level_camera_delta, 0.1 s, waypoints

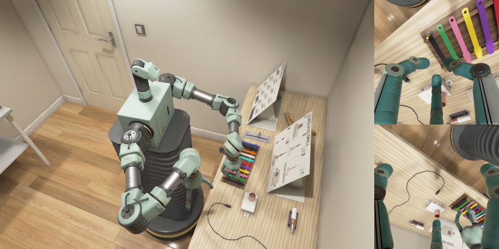R -51 1035 560, 0 100 0, 30 0 95, 142, tips 0 -82 147, 71 41 147, -71 41 147. L 147 1202 748, 0 100 0, 44 0 90, 27, tips 0 22 147, 19 -11 146, -19 -11 146. Base. Camera 2101, -6 73 68, 100 8 0

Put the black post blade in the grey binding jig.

R500500500500500500500 L496530498500500500499t500500500i500500500m500500500 B499500500
